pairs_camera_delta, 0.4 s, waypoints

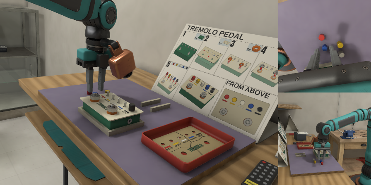R -139 -17 762, -11 93 34, 77 -14 63, 28. Camera 312, 11 -93 -34

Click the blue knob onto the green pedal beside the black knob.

position x=-2 y=+18 z=+7
